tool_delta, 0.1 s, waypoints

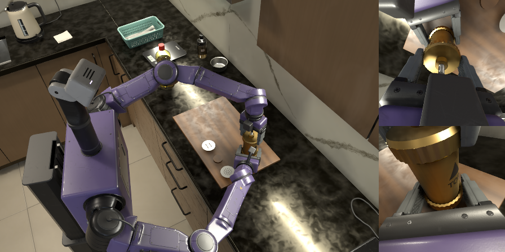R 182 1158 888, 27 34 90, 96 0 -28, 71. L 183 1067 890, 0 100 0, -75 0 66, 70. Base. Camera 1193, -5 74 67, 100 7 0

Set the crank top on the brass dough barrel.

R499501500500499500490 L501501501500500636492 B500500500
